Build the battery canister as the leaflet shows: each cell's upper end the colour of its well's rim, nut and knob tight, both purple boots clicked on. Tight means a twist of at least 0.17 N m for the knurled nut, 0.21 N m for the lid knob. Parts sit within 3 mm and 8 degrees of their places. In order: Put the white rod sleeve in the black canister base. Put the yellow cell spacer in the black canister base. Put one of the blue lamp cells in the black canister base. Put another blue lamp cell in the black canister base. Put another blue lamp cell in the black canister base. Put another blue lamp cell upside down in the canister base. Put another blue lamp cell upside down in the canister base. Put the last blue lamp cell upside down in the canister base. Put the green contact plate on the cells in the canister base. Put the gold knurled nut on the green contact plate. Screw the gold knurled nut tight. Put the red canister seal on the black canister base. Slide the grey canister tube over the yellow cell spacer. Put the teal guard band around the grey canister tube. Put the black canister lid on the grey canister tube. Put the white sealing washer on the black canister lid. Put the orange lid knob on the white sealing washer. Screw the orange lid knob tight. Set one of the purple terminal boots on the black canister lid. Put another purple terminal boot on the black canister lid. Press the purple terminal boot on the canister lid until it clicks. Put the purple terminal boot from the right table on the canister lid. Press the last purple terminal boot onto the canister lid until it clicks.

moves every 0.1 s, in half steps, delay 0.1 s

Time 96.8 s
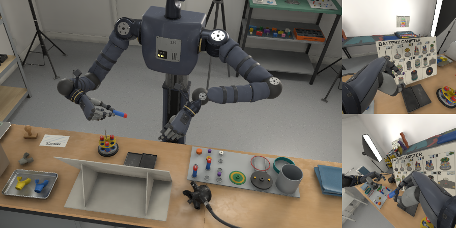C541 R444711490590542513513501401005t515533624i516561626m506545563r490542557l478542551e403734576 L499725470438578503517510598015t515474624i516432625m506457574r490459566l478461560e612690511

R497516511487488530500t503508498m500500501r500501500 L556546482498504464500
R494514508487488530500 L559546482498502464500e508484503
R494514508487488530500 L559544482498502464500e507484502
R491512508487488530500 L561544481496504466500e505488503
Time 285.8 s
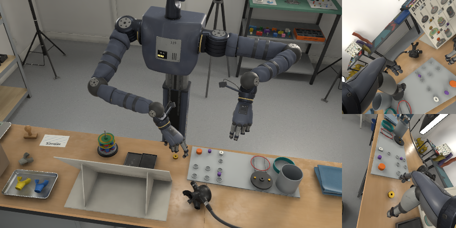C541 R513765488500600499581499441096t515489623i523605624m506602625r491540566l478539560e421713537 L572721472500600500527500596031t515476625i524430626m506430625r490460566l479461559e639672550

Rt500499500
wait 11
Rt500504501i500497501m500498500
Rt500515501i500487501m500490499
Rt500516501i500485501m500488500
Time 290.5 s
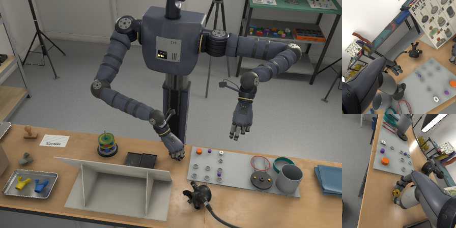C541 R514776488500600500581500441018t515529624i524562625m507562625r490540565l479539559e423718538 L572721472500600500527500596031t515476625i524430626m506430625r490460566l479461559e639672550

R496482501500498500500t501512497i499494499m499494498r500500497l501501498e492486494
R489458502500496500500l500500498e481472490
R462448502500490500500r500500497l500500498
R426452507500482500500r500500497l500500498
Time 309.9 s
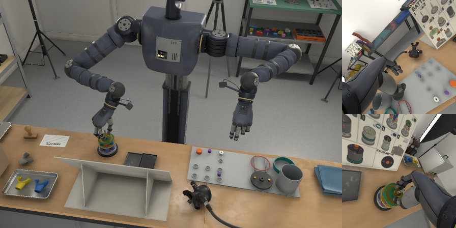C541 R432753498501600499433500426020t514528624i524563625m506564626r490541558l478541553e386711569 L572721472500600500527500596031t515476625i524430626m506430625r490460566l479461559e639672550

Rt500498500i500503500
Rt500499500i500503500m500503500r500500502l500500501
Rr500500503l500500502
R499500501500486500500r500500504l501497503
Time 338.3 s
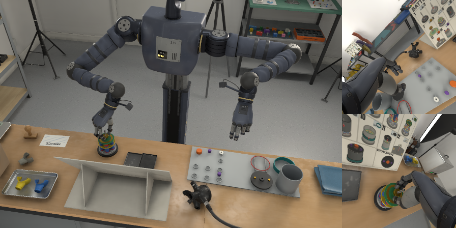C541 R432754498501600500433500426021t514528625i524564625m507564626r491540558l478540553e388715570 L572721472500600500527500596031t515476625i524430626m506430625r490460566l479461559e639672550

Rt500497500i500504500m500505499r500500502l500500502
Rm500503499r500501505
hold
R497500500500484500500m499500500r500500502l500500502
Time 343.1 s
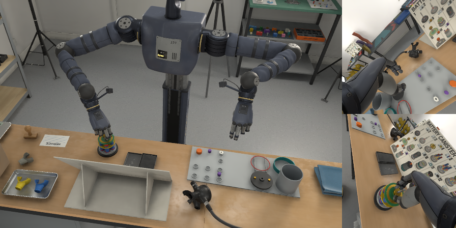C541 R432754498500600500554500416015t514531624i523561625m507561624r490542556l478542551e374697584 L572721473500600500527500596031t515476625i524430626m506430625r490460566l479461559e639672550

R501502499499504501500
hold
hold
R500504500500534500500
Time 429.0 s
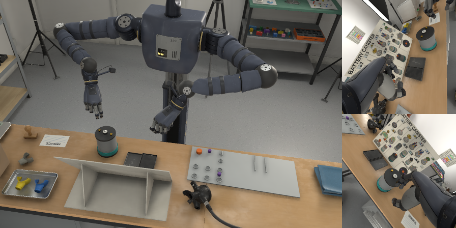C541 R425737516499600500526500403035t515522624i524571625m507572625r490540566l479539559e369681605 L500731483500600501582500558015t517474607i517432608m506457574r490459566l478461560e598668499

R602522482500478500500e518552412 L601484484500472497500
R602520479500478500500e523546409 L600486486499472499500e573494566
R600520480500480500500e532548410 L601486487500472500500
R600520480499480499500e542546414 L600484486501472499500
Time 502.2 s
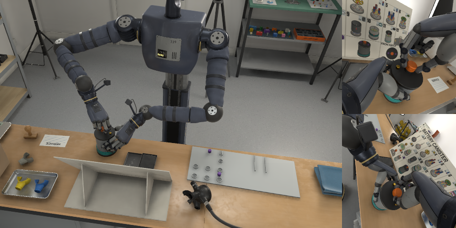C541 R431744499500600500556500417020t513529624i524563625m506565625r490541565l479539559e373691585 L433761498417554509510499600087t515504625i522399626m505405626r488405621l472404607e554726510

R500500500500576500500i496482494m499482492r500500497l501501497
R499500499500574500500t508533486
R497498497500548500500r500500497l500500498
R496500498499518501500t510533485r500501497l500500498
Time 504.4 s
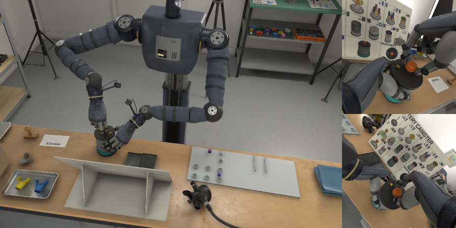C541 R430744499499600500531501405026t512526624i524568626m506569625r491542556l478541551e373693585 L433761498417554509510499600087t515504625i522399626m505405626r488405621l472404607e554725510

R500498497499420499500i499502499m500501499l501498505
R503498497499438499500m500499500r500499506
R504498499499472499500t501500500i500499500
Rr500500504l500500502
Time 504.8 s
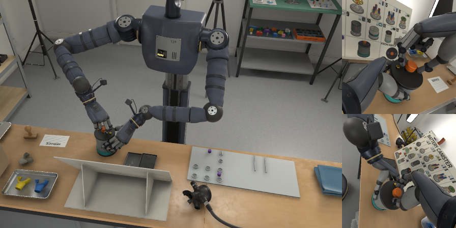C541 R430744499500600500573500431032t514523624i523571625m506571625r490540562l479539556e373691583 L433761498417554509510499600087t515504625i522399626m505405626r488405621l472404607e554725510

R501498501r500500502l500500502
Rr500500502
Rl500500502
hold
R501502499
hold
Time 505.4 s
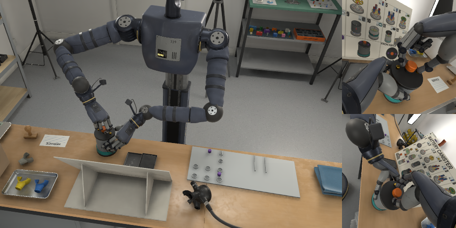C541 R431744499500600500573499432032t515523624i523570625m506570625r490540566l478539559e373691583 L433761498417554509510499600087t515504625i522399626m505405626r488405621l472404607e554725510

R501500499
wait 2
Rt500503500i500497500m500496500
R500500500t500504500i500496500m500495500
Rt500504500i500496500m500495500
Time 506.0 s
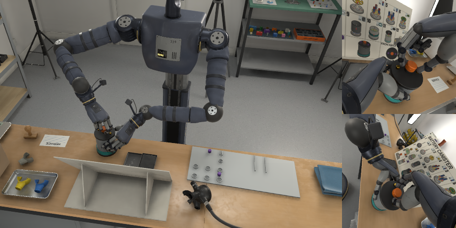C541 R431744499500600500573500431031t515524624i523570625m506570625r490540566l478539559e373691583 L433761498417554509510499600087t515504625i522399626m505405626r488405621l472404607e554725510

Rt500504500i500496500m500495500
R500498500t500501500i500496500m501495500
Rt500499500i500496500m501497500
Rt501512497i499495498m500494497r500500499l500500499
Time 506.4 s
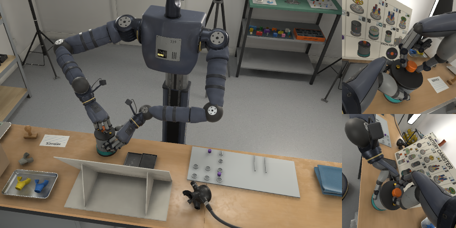C541 R431744499500600500573499432023t515526624i524565626m507564626r490540566l478539559e373691583 L433761498417554509510499600087t515504625i522399626m505405626r488405621l472404607e554725510

Rt503526491i498489496m499488494r500500497l501500498
R500500503500504500500t504536485i498484494m499483491l501501497
R500500500500532500500r500500497
R500500500500562500500i498483494m499483492r500500497l501500497
R501500501500574500500i497485495r500500497l500500498
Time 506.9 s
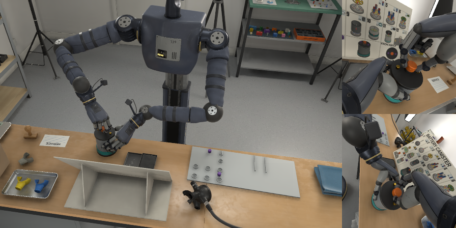C541 R430744499501600500565500424019t513529624i524563625m507563625r490540563l479540557e373691584 L433761498417554509510499600087t515504625i522399626m505405626r488405621l472404607e554725510

R500500500500576500500t509534485m498481491r500500497l500500498
R501500499500576500500t512532486i496485494r500500497l500500498
R500500497500572500500
R499498499500546500500t515532486i496485494r500501498l500501498
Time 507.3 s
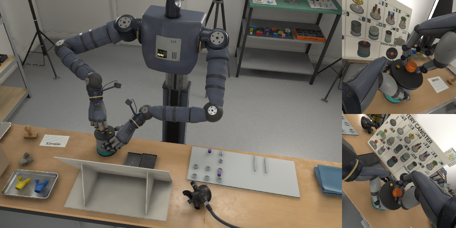C541 R431744499501600500515500401017t508531623i525562625m506563625r491540559l479540554e373694584 L433761498417554509510499599087t515504625i522399626m505405626r488405621l472404607e554725510

hold
Rt516533485r499501499
Lt500461499m499511500
Rt513526491i497488496m499486494r500501499l500501499
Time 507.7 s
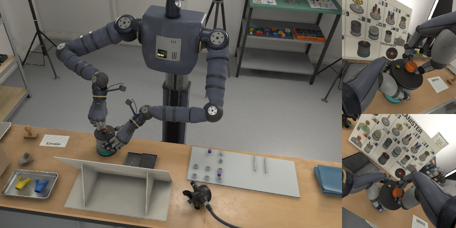C541 R431744499501600500495500400017t508531623i524562624m506563625r490541557l479541552e375696582 L433761498417554509510499599087t515504625i522399626m505405626r488405621l472404607e554725510

R501498499500506500500t503509498i499495499m500496499l500500499
R501498499500504500500t498500500i500499500m500501500r501500500l500499500
R501498499500472500500t498498500i500501500m501503500l500499501
R500498500501438501500t499498499i500503499m500503499e486468518
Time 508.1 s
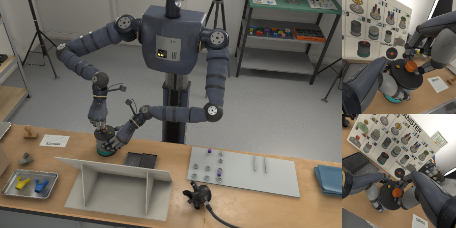C541 R431744499501600500494500400019t509529623i524563625m506563626r491542557l478541551e375697582 L433761498417554509510499599087t515504625i522399626m505405626r488405621l472404607e554725510

R501500501500424500500t500497499i500504499m500504499
R501500501499422499500t503495500i500506500m500505500r499500503l500500503
R500500500499422499500t505496501r499499504
R500498500499426499500t505498502i499502501r499501505
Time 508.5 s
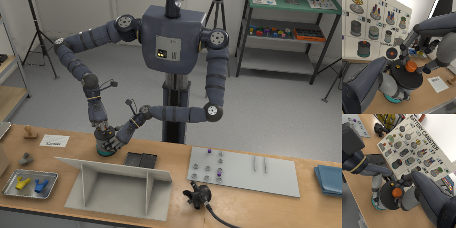C541 R431744499500600500545500411028t509525623i524568624m506568625r491541558l478540553e372691585 L433761498417554509510499599087t515504625i522399626m505405626r488405621l472404607e554725510

R501498499499454499500t504500501r500499505l501498503
R501498499r500500504l501498503
Rr500499503l501499503
Rt501500500r500500502
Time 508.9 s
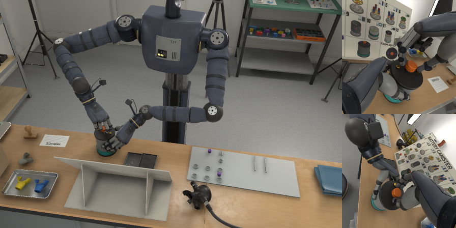C541 R431744499501600499573499432032t514523624i523570625m506570625r490540564l479538557e373690583 L433761498417554509510499599087t515504625i522399626m505405626r488405621l472404607e554725510

hold
Rl500500501
hold
R500500503
hold
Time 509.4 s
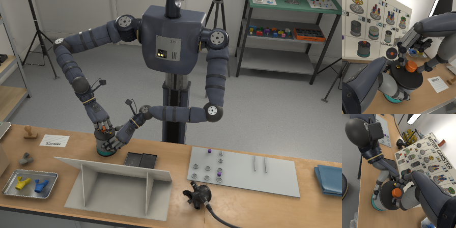C541 R431744499501600499573499431032t515523624i523570625m506570625r490540566l479538559e373690583 L433761498417554509510499599087t515504625i522399626m505405626r488405621l472404607e554725510

R501500501
Rt500504500i500496500m500496500
Rt500505500i500495500
Rt500505500m500495500
Rt500504500i500495500m500495500
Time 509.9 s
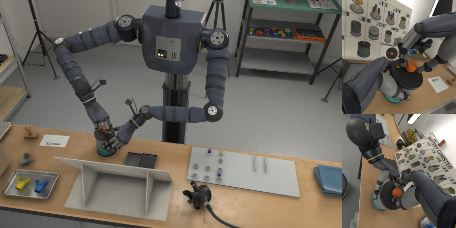C541 R431744499501600499573499431026t515526624i523567625m506567625r490540566l479538559e373690583 L433761498417554509510499599087t515504625i522399626m505405626r488405621l472404607e554725510

Rt500499500i501500500m500495500
Rt501512497i499494498m500495498r500500499l500501500
Rt503526491i498488496m500490495r500500497l501501498
Rt503531487i498485495m500487493
R501500501500504500500t504530488r500500497l501500497
R501500501501532501500t504530488i498484495m499485494r500500497
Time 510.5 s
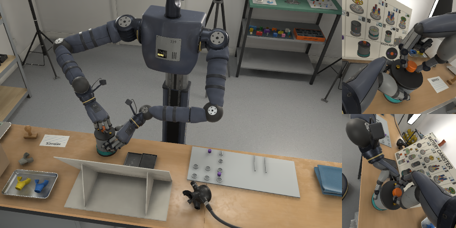C541 R430744499501600499573499431019t515530624i524564625m506565625r490540564l479539558e373690583 L433761498417554509510499599087t515504625i522399626m505405626r488405621l472404607e554725510

R501500501501562501500t504530488m499484493l500500498
R500502500500574500500t506532486i497484494m499483492r500500497l500500498
R499502499500576500500t509533485m499481491l500500498
R499502499500576500500i496484494r500501497l500501498
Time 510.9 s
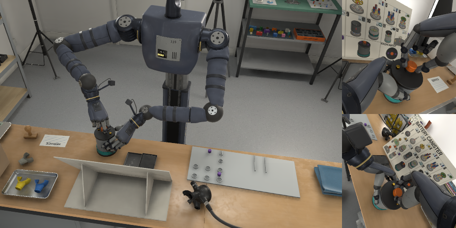C541 R431744499500600500542500409018t510531623i525562625m506566625r490540561l479539555e372691585 L433761498417554509510499599087t515504625i522399626m505405626r488405621l472404607e554725510

R499500499500572500500t514533486l500501498
R496498498500546500500
Rt516533485r499501498l500501498
R497498500499504501500
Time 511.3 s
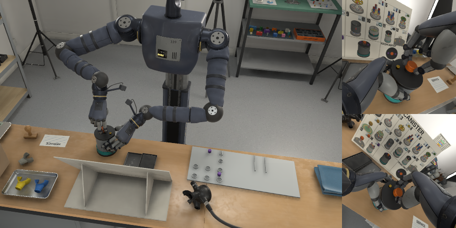C541 R431744499501600500496500400017t508531623i525561624m506565625r490541558l479540552e374695582 L433761498417554509510499599087t515504625i522399626m505405626r488405621l472404607e554725510

hold
Rt517533485r500502499l500501499
R500500500500500500500
Rt518533485i495484494
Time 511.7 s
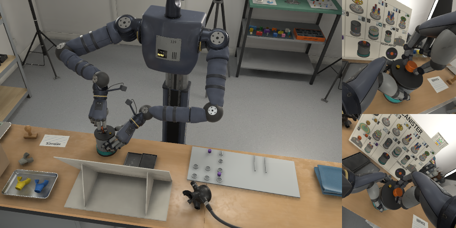C541 R431744499500600499495499400017t508532623i525561625m506565625r490542556l478541551e375696582 L433761498417554509510499599087t515504625i522399626m505405626r488405621l472404607e554725510

hold
Rt519534484
R500500500500500500500
hold
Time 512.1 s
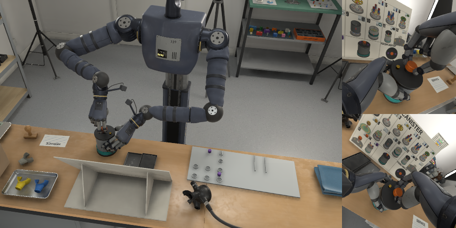C541 R431744499501600499496499400018t510531623i524563625m506565625r490543556l478542550e374696582 L433761498417554509510499599087t515504625i522399626m505405626r488405621l472404607e554725510

hold
hold
Rt513533485m500483492
R499498501501508501500t507517495i499492498m500492497 Li498516503m500511500
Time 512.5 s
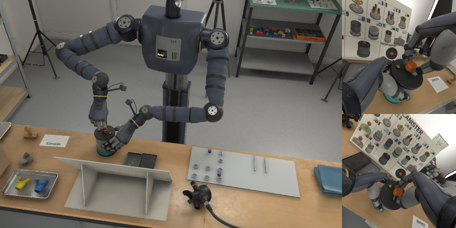C541 R431744499501600499497499400018t514531624i523563625m505565625r490543556l478542550e374696582 L433761498417554509511499599087t515504625i522399626m505405626r488405621l472404607e554725510

R497498500501506501500t499500500i500501500m500500501
R497498500501474501500t499498500i500501500m500501500
R497498500501440499500t500498500i499503500m500503500
R499498501501426499500t500497499i499503499m500504499
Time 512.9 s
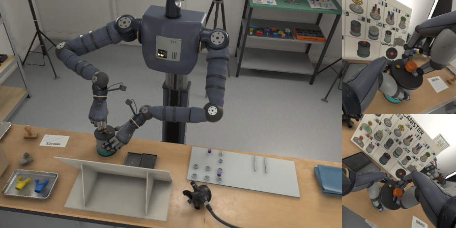C541 R431744499500600500503500400022t514528624i524565625m505566626r490543556l478542550e374695583 L433761498417554509511499599087t515504625i521399626m505405626r488405621l472404607e554725510

R500498500500422500500t500494500i500505500m500506500r500498502l500499502
R500500500499420499500t500495500i500504500r500499504l500499503
R501498499499426499500t501497500m501500500r500498507l501498506
R501498499499454499500t501500500i500501500l501499503
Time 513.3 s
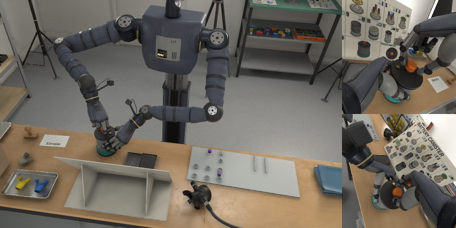C541 R430744499500600501558501418032t514523624i523570625m505572625r490542558l478541552e372690585 L433760498417554509510499599087t515504625i521399626m505405626r488405621l472404607e554725510

R501498499499484499500i500499500r500500504
Rr500500502l501499503
Rr500500502
Rt500503500i500496500m500497500r500499503l500499504
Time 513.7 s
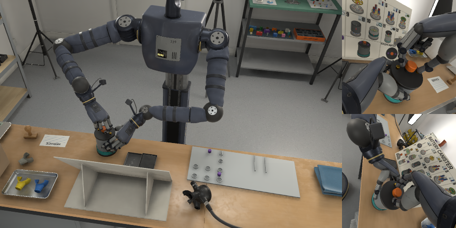C541 R431744499500600500573499432032t515523624i523570625m506570625r490541563l479540556e373690583 L433761498417555509510499599087t515504625i521399626m505405626r488405621l472404607e554725510

Ri500495500m500496500l500500502
Rt500503500i500495500m500496500
Rt500503500i500495500m500496500
Ri500499500m500500501
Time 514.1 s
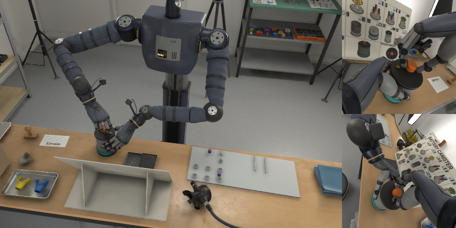C541 R431744499501600500573499432025t515526624i523566626m506567625r490540566l479539560e373690583 L433761498417554509510499599087t515504625i521399626m505405626r488405621l472404607e554725510

Rt500503500m500501500
Rt500505499i500495499m500497499r500500499
Rt502518495i499488497m499490496r500500497l500500498
Rt503530488i498481493m499483493l501500497
Rt504533486i497481493m499483493r500500497
R500500500500506500500t504533486i496481493m499483493r500500497l501501497
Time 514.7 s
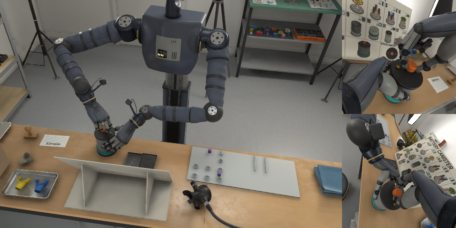C541 R431744499500600500573499432019t515530624i525562625m506565625r490540564l479539557e373690583 L433761498417554509510499599087t515504625i521399626m505405626r488405621l472404607e554725510

R500500500500532500500r500500497 Lt499460499i500515503
R500502500500560500500r500500497l500500498
R499502499500574500500r500500497l500500498
R499500499500578500500
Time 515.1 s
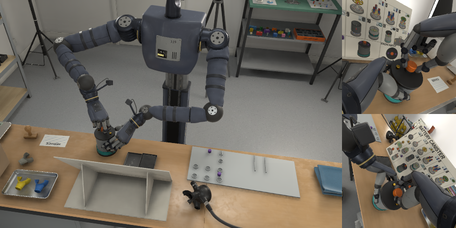C541 R431744500500600500549500413018t510530623i524562625m505565625r490540560l479540555e372690585 L433761499417554509510499599087t515504625i521399626m505405626r488405621l472404607e554725510

R496500498500578500500t512533486m501482492r500501497l500501498
R495500497500572500500
R493500498500546503500t517533486i497485494m500480491l500501498
R492500500500518503500t520533486i497487494r499501499
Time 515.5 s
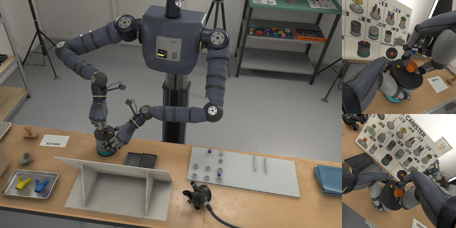C541 R432744499501600499499499400016t504531622i524558625m508566626r490541557l479541552e374695583 L433760498417554509510499599086t515504625i522399626m505405626r488405621l472404607e554725510

hold
Rt522533485m497479490r500501499l500501499
R500500500500500500500 L499500501500500500500
R500500500t521533485i496485494r500502499
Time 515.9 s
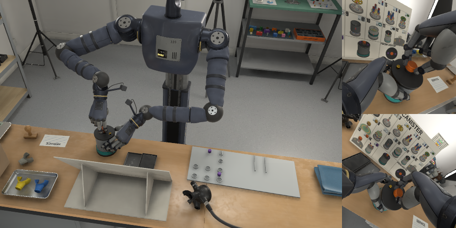C541 R431744499501600499496499400016t506531623i525559625m506566626r490542556l478542551e374696582 L433760498417554510511499599086t515503625i521399626m505405626r488405621l472404607e554725510

hold
Rt522534484
R500500500500500500500 L500500500500500500500
Lt502461499
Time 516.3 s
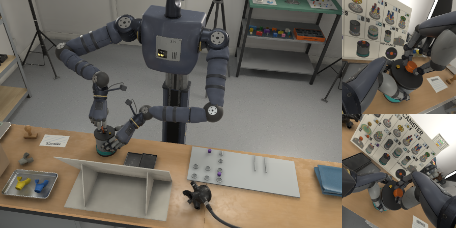C541 R431744499501600499497499400016t508531623i524560625m504566625r490543556l478542551e374696582 L432760498417554510511498599086t514503625i521399626m505404626r488405621l472404607e554725510

hold
Rt521534484i496483493m501480491
Rt518533485m501481491 Lt503462500i500514503
R499500501500504500500t510516495i498492497m501491496 L501502501t501482502i500507502m500505500
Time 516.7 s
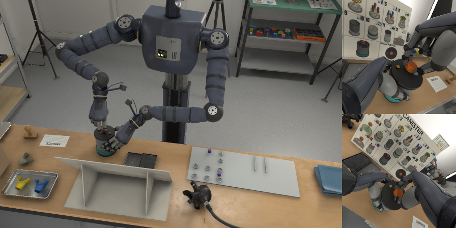C541 R431744499501600499498499400017t510531623i523561625m504565625r490543556l478542551e374696582 L432760498417554511512498599086t513503625i521399626m505404626r488405621l472404607e554725510

R496500501501506501500t499500500i501500500m499500500 L504502502497496500500t500501500i500499500m500499500
R494500500501506501500t500498500i501501500m499502500 L506504500496496498500t500502500i500498499m500499500r500498500l500499499
Rt500497500i500502500m499502500 Lt499503500i500497499m500497500r500496500l500497499
Rt501497500i500503500m500503500 L500500500t499503499i500495498m500496500r500495500l500496498
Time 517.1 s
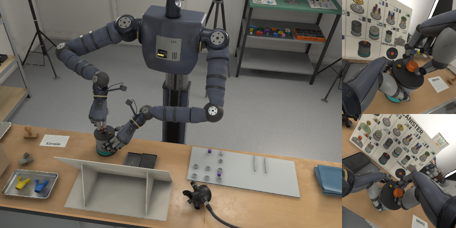C541 R431744499500600500496500400021t508528623i525563626m503567626r490543556l478542551e375696582 L433761498417555509510500599090t514506625i521399626m505403626r488404621l472405607e555726510

Rt503493501i500509500m501507500r500498502l500499502 Lt500507497i500488495m500488498r500487498l499488494
Rt504494501i499510500m502504500r500499504l500499503 Lt501511495i500485492m499488497r500487497l500489494
Rt504496501m502501500r500498507l501498506 Li500487492
Rt503499501i499502500l500499504 Lt501505498i500495497r500496499
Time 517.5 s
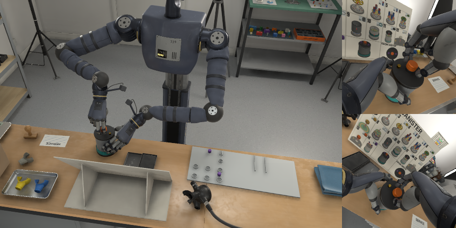C541 R430744499500600500495500400035t512522624i524572626m505573626r490542559l478541553e375696582 L433761498417555509510500599096t514515621i521389622m505391624r488390619l472395602e554726510

Rt502500500r500500504 Li500503501l500497498
Rt502500500i500498500r500500502l500500502 Li500504502
Rr500500502
hold
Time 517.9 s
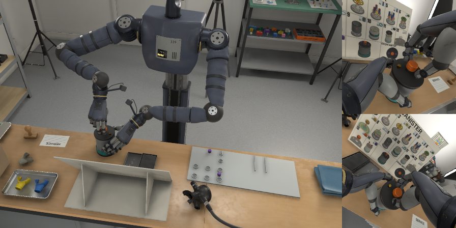C541 R431744499500600500495500400035t515522624i524572626m506572626r490541564l478540557e375696582 L433761498417555508510500600096t515518620i521389621m504389623r487388619l472391599e554726510

Rr500500502l501500501 L500498500
Rr500499501 L513496499
Rr500499501l500500501 L530494497
Rm501500500 L551488494e550490490
Rl500499501 L567476494e566482487
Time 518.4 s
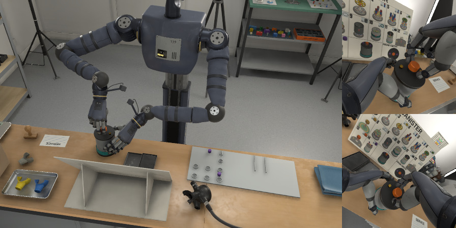C541 R430744499500600500495500400035t515522624i524572626m506572626r490540566l479540558e375696582 L436760498417555508510500600096t515518620i521389621m504389623r487388619l472391599e558726510

L564474494e563480489
L548480497e548482494
L528488499
hold
